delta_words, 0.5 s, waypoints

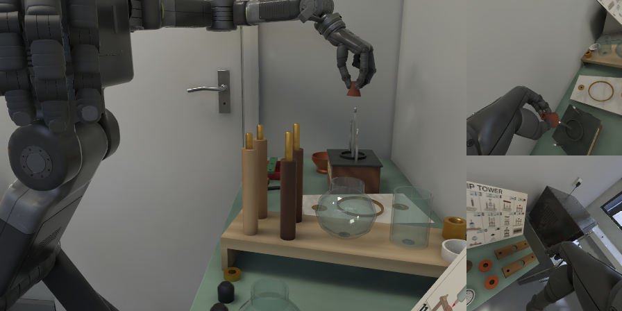R -110 28 278, 0 100 0, 36 0 -93, 96, tips 15 -12 123, 21 106 124, 4 106 125, -13 107 122, -28 104 102. L 300 96 1007, 5 100 -3, -79 6 61, 8, tips 15 -36 124, 24 -58 125, 6 -59 125, -10 -43 55, -22 -42 51. Base. Camera 377, -1 26 96, 100 3 0

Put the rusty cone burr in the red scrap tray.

R left 1 ccw 1 L left 52 down 56 away 35 tipaway 2 ccw 23 tipright 1 close 8t502484494i497510496m499510495r500500500l501501501 B500500500
